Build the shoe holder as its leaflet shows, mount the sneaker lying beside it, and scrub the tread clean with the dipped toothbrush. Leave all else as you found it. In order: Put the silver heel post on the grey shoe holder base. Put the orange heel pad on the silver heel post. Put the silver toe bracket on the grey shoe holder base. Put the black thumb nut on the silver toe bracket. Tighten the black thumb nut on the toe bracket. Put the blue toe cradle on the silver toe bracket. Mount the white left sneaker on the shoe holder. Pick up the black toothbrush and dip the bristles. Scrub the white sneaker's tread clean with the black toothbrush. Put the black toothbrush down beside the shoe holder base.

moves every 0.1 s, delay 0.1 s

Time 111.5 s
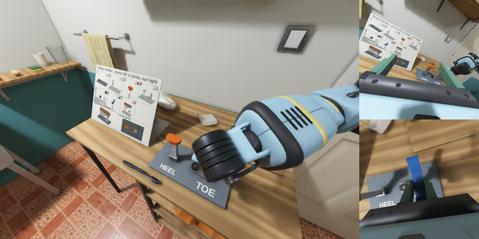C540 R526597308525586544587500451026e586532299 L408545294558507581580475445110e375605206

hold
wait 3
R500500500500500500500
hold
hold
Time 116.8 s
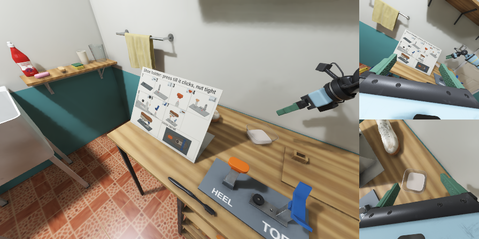C540 R603577355473583549588501548105e637540253 L408544294558507581580475445110e375605206

B530536527
B529534525
B527531523
B524528521
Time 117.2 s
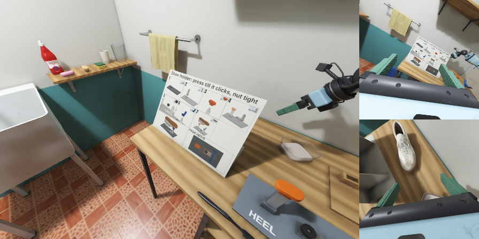C540 R603576355473583549588500548105e637540253 L408544294558507581580475445110e375605206

B520524519
B517520515
B513515511
B509510507
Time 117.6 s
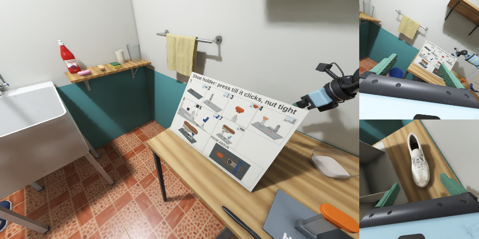C540 R603576355473583549588500548105e637540253 L408545294558507581580475445110e375605206

B504505504
hold
hold
hold
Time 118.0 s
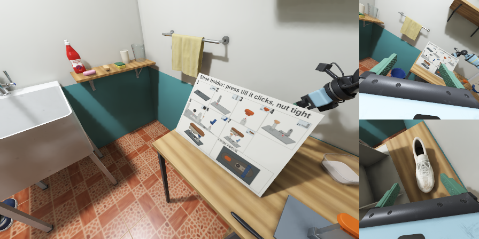C540 R603577355473583549588500548105e637540253 L408544294558507581580475445110e375605206

R500500500500499500500
hold
R500500500
hold
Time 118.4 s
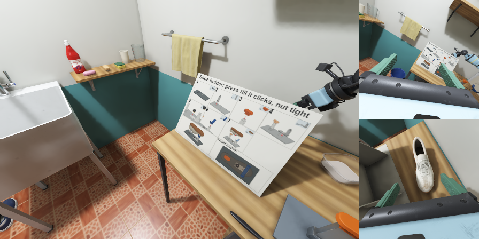C540 R603576355473583549588500548105e637540253 L408544294558507581580475445110e375605206

hold
R499506505500500500495
R497512510
R494520517500501500500
R493527522
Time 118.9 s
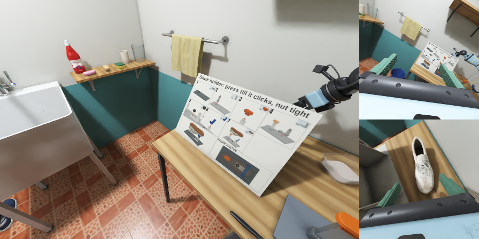C540 R603579357472583549588501548100e636540255 L408544294558507581580475445110e375605206

R493530525500501499500
R493531525
R493528522501501500500
R493525519
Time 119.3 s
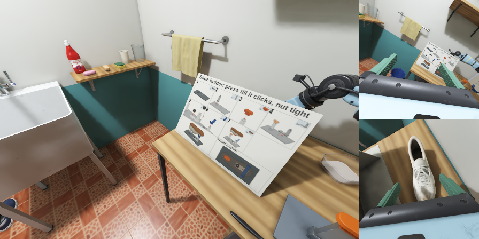C540 R599591367474583549588500547100e631542265 L408544294558507581580475445110e375605206

R494520515500501500500
R495517512
R496517511
R495516511
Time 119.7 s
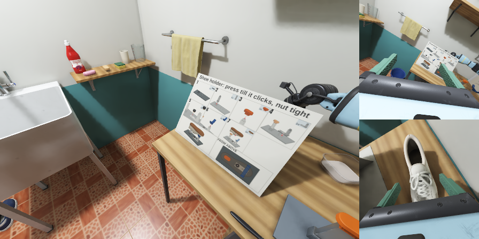C540 R597601374474583549589501546100e627545272 L408544294558507581580475445110e375605206

R495517510
R495517510e490503512
R495515509e491502509
R496511508
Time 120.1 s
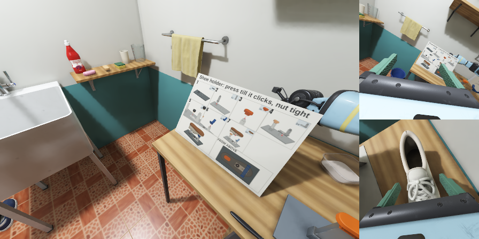C540 R594609378474583549589501546100e622548277 L408544294558507581580475445110e375605206

R498507504
hold
hold
R500499500500500500460
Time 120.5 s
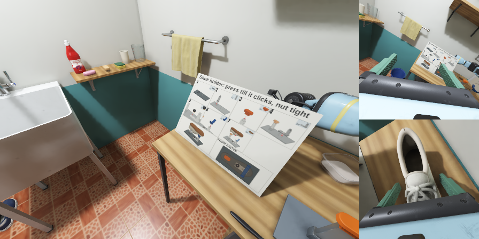C540 R593612380474583549589501546100e620549279 L408544294558507581580475445110e375605206

R500500501500500500460
R500500501500500500460
R500500500500500500460
R500500499500500500490
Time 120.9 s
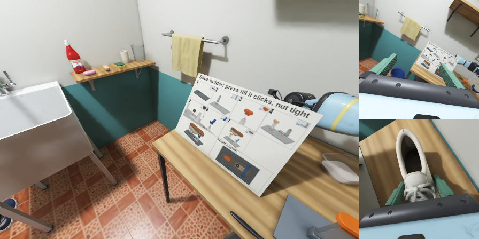C540 R593612381474583549589500546072e620549279 L408544294558507581580475445110e375605206

R500500499500500500490
R500500500500500500490
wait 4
R501492499
R502483497
R502473494501499500500
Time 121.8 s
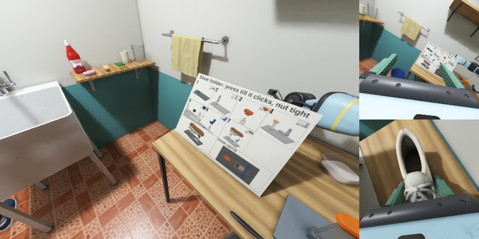C540 R594611380474583549589500546072e621548278 L408544294558507581580475445110e375605206

R503468489500497500500
R503466482500493500500
R502467474500488500500
R502469469500485500500
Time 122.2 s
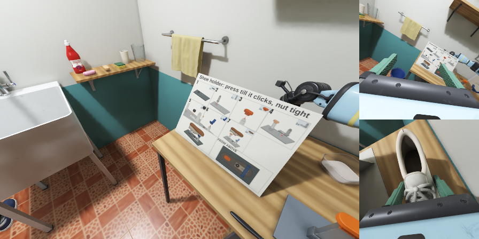C540 R595599376472583548586500551072e625544273 L408544294558507581580475445110e375605206

R502471468500485500500
R502476474500488500500
R501483482500491500500
R500491491
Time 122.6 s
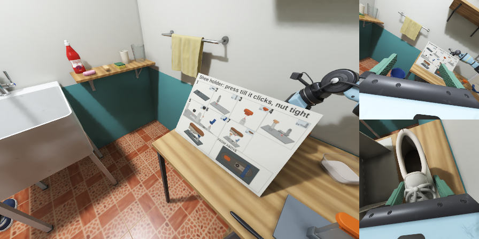C540 R596587363463583542574500567072e631542264 L408544294558507581580475445110e375605206

hold
hold
hold
B499499499
B496495495
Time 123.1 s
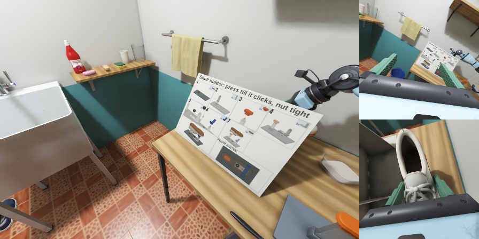C540 R596584361461583540571500570072e632542263 L408544294558507581580475445110e375605206

B492490490
R502499498 B487485484
B482480479
B479476474
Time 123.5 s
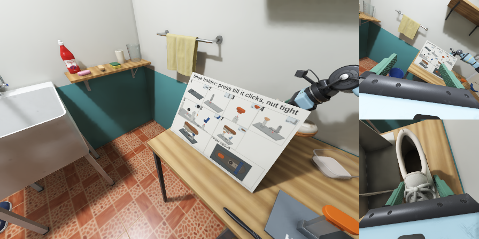C540 R596585361461583540572500570072e632542262 L408545294558507581579475445110e375605206

B476473470
B473470467
B471467465
B469466463
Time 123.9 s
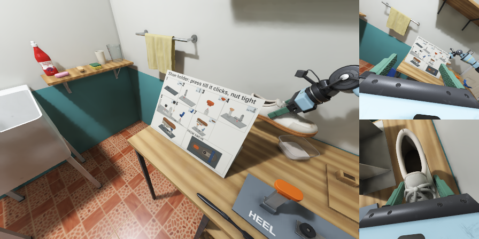C540 R596585361461583540572500570072e632542262 L408545294558507581579475445110e375605206

B468465462
B468464461
B469465462
B470466463
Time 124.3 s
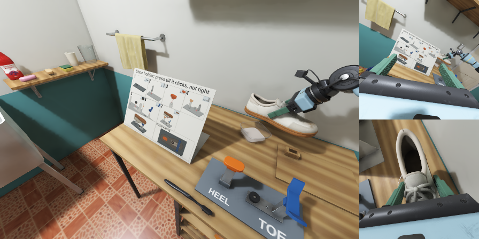C540 R596584361461583540572500570072e632542263 L408544294558507581580475445110e375605206

R499499500 B471468465
B473471468
B476474472
B480477475
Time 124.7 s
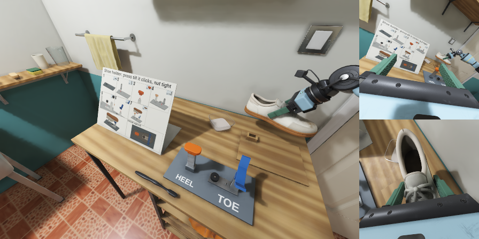C540 R596585361461583540571500570072e632542263 L408544294558507581580475445110e375605206

B484481480
B489486485
B493492491
B497497496
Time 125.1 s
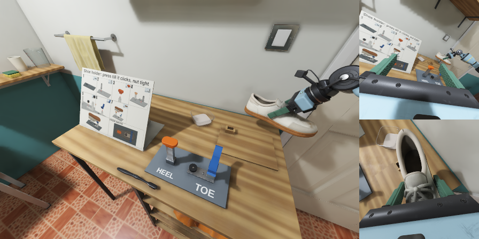C540 R596585361461583540571500570072e632542263 L408544294558507581580475445110e375605206

hold
hold
hold
hold
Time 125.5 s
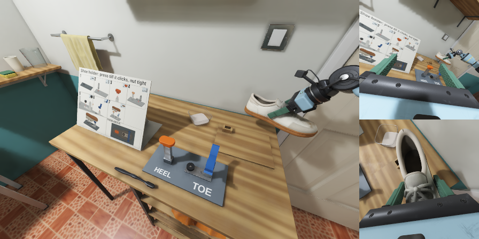C540 R596585361461583540571500570072e632542263 L408544294558507581580475445110e375605206

hold
hold
R495498497497500502500 L507500502502502502500
R490496494494501505500 L517500504505504504500
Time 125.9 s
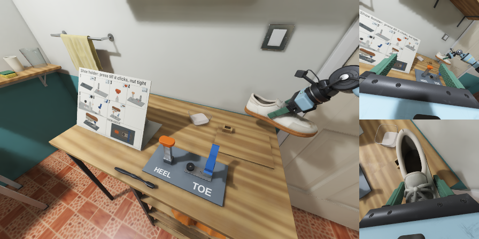C540 R596585361461583540571500570072e632542263 L408544294558507581580475445110e375605206

R484494490490502509500 L529500506510507506500
R478492487487502513500 L538500508513509508500
R474491485484502515500 L546501510515511510500
R473490484483502515500 L550501511517512512500
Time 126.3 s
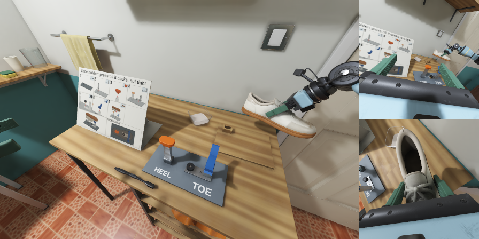C540 R589582357451582530572519567072e631541265 L420544296565502576575489435110e376607211

R473490484484503515500 L551501510517513512500
R473490484484503515500 L551502510517513512500
R474489484483502515500 L550502510517512512500e511502537
R474488485483502515500 L550502510517512511500
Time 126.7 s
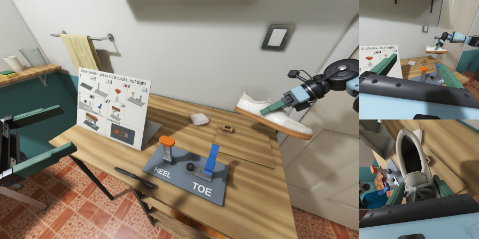C540 R577578350434574513567550555072e629542267 L442545301578498562561520423110e378607223

R474489486484503515500 L550503510517513512500
R474489485484503515500 L551503510517513512500
R475488485484502516500 L550503510517512512500
R475487486484502516500e500503500 L550503510517512512500
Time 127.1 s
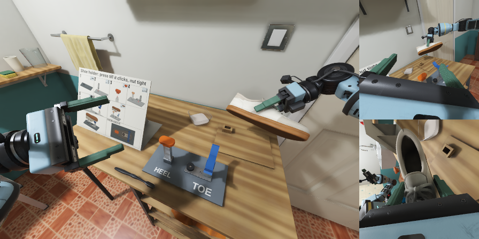C540 R566574343420559499555575536072e629544269 L464546306589498546540549423110e385607241

R474488486483503515500 L550504511517512512500
R475487486483503515500 L550504511517513512500
R475488486484503515500 L549504510517513512500
R476488486484502515500 L549504510516512512500
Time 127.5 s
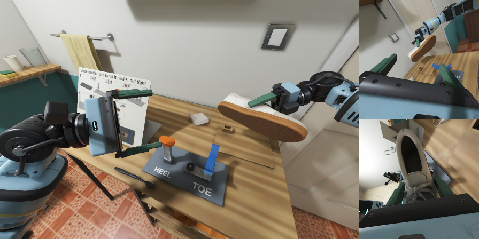C540 R555568337408538491537592513072e629546268 L486548310596505529516573434110e396603259

R476487487484502515500 L545504510515511511500
R476487487483503516500 L540503510514510510500
R477488487483503516500 L530503507511508508500
R477487488484503515500 L520502505507505505500
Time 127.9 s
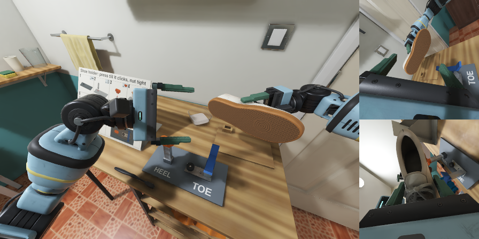C540 R543563332402513489515598488072e629550267 L505549314598516514493587452110e409595273

R477487488485503514500 L509501502503502502500
R478489489485502514500e500506499 L502500501501500501500
R484492492488501511500 L500500500
R490495495492501507500
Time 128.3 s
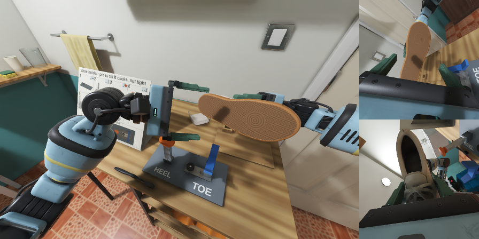C540 R534558327401489493492593464072e630553266 L511550316597520511486590458110e412592277

R495497497
hold
hold
hold
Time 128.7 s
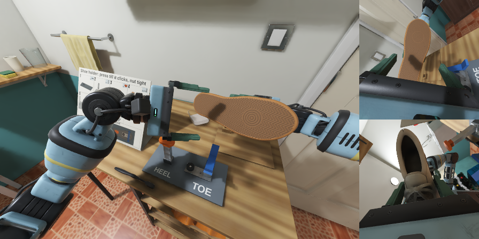C540 R531557325402483495486590458072e630554266 L511550316597520511486590458110e412592277

hold
R500499500499500501500 L506500502
L513499505501501500500
L520499507
L524500508501501501500
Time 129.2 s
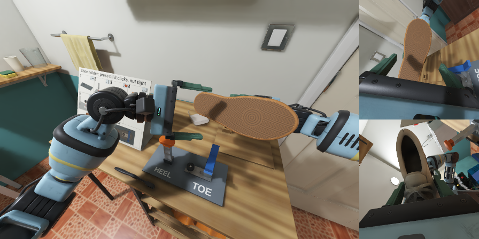C540 R531556325402482495486589457072e630555266 L514550317597520511486590459110e415592278

L524501507e521497507
L520502505501500500500
L518504503
L518503502
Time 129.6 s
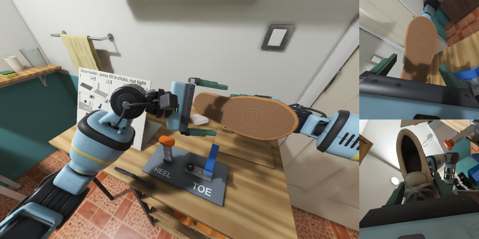C540 R531556325402482495486589457072e630555266 L523550320597521510485590460110e423590281

L518503501
L518504501
L516503501
L513502502
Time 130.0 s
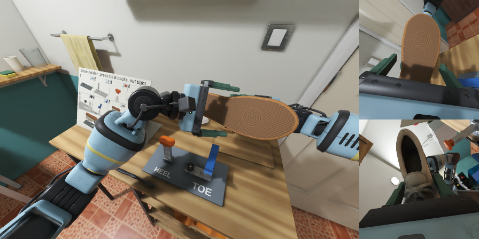C540 R531556325402482495486589458072e630555266 L531552320597521510485590460110e428590282

L507502501
L502501500
hold
L500500499500500500460
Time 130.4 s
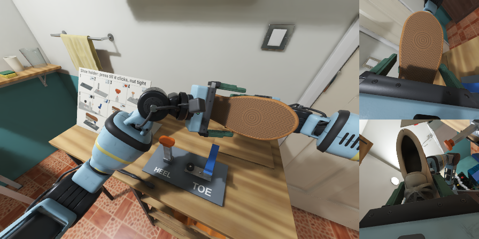C540 R531556325402482495486589457072e630555266 L535553321597521510485590460110e431590282

L500500500500500500460
L500500500500500500460
R500499500500500500500 L500500500500500500460
L500501500500500500490
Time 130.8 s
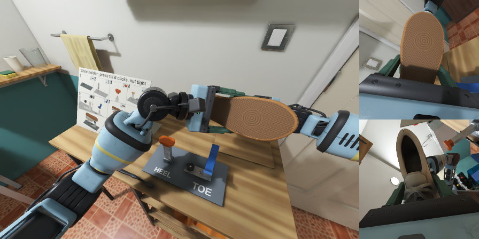C540 R531557325402482495486589458072e630555266 L535553321597520510485590460088e431589282

R500499500 L500501499500500500490
L500501499500500501490
hold
hold
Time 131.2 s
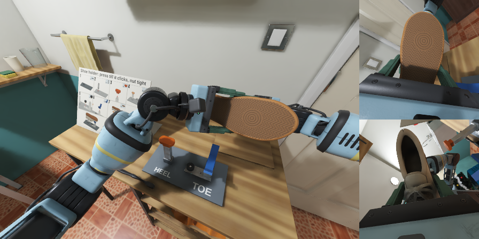C540 R531557325402482495486590458072e630554266 L535552321597520510485591460088e431590282

hold
hold
R500499500500500500533
hold
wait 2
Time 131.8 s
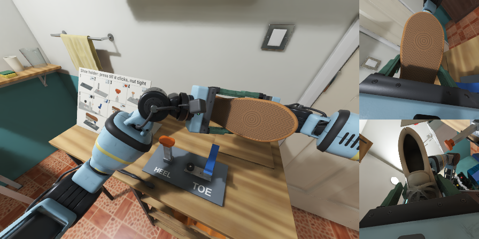C540 R531556325402482495486590458096e630554266 L535553321597521510484590460088e431589282

L500498500500500499500
hold
R504501500
R512502500
R523504501 L500499500
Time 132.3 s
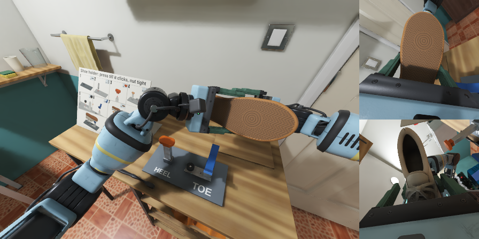C540 R531556325402482495486590458105e630554266 L535553321597521510485590460088e431589282

R534506502
R540507502
R542508502
R542507500502499499500 L498500500499500501500
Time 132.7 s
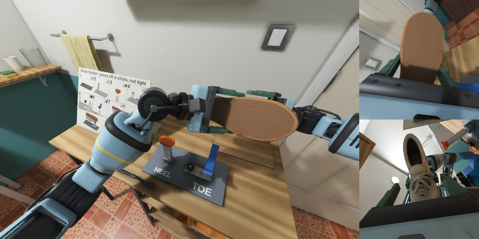C540 R545559326402483495486590458105e633554261 L535553321597521510485590460088e431589282

R540507497505498497500 L495501500496499504500
R531505493508496494500 L491503499493498507500
R517502489511494491500 L488505498490497510500
R505499486513493489500 L486505499489496512500
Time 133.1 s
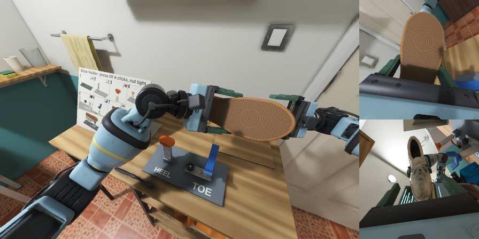C540 R561562325401488491492593464105e635554256 L533554321596527510480587454088e429587283

R501498485514493489500e502490497 L486505498488496513500
R501498485514493489500e502490497 L486505498488496513500
R501499486514493489500e502493496 L486505498488496512500
R501499486513493489500e502493496 L486505497488496512500
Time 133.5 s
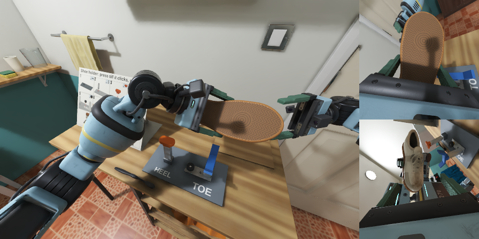C540 R563561319402507480510598483105e636550255 L527556320588546509469572439088e426580287

R501499487513493489500 L486505497488496512500
R501499487514493489500 L485504497488496513500
R502499487514493489500 L485504498488496513500
R502498486513493489500 L485504497488496512500
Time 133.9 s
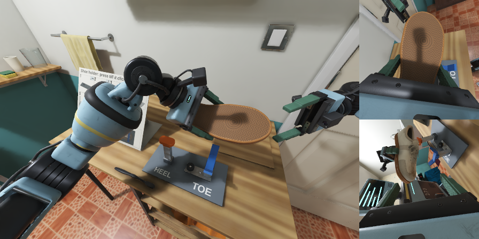C540 R564561313407527474527596505105e637547253 L521559319577563504461553424088e425573289

R502499487513493489500 L485504496488496512500
R502499488514493489500 L485504497488496513500
R503499487514493489500 L485504497488496513500
R503498487513493489500 L485503496488496512500
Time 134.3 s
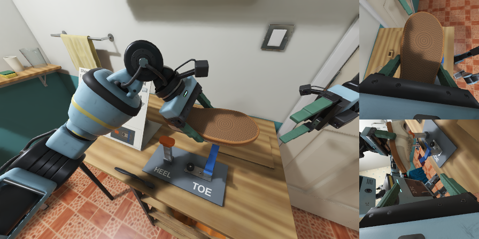C540 R565561307417548472540587528105e638545251 L514561317564577495458530414088e425565291

R502498488513493489500 L485503496488496512500
R502498490512494490500 L487502497489497511500e501484503
R502499493509495493500 L490502497491498509500e495481502
R502500495505497496500 L493501498495498506500e494485501
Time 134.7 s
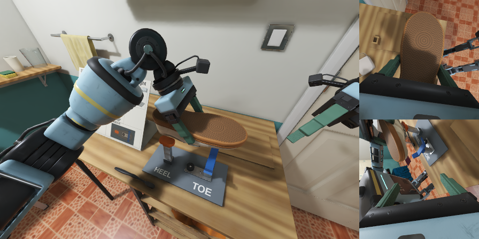C540 R566560302428565475549572548105e639543249 L508563316550585484460506409088e426559293

R501500498502499498500 L496500500498499502500e496494500
hold
R499499500
hold
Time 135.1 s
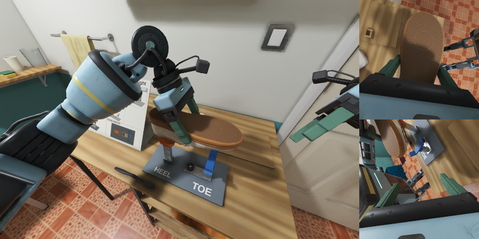C540 R567560301432569477551568553105e639543248 L506563315546587480461500408088e424555293

hold
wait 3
L500498500
hold
hold
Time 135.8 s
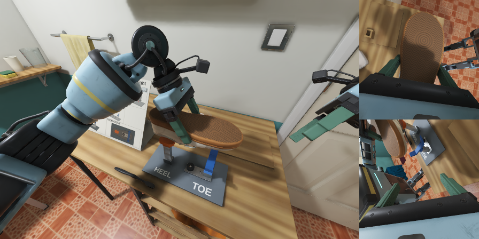C540 R566560301432569477551568553105e639543248 L506563315546587481461500408088e424555293

hold
L497504499
L495509499500500499500
L494512500499500499500
L495513500499500499500
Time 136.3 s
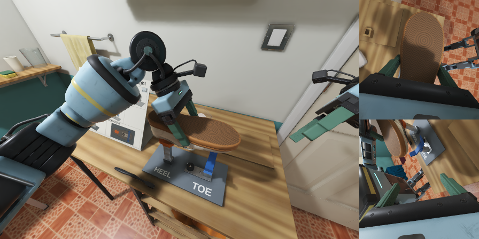C540 R566560301432569477551568553105e639543248 L505565315547586481461500408088e423557293

L497513499
L499510499
L500506500
hold
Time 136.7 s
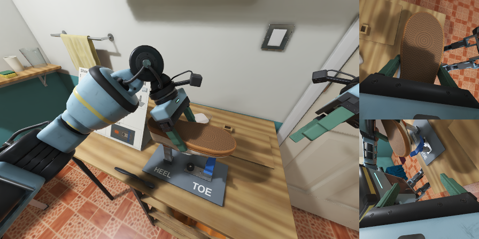C540 R566560301432569477551568553105e639543248 L504571315547586480461500408088e421561292

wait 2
L500500500
L500502500
L500504500
L500505500
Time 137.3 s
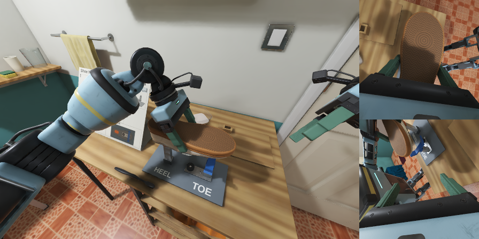C540 R566560301432569477551568553105e639543248 L504572315547586480461500408088e420562292

L500505499
L500505499
L499505499499499500500
L499505499500499500500
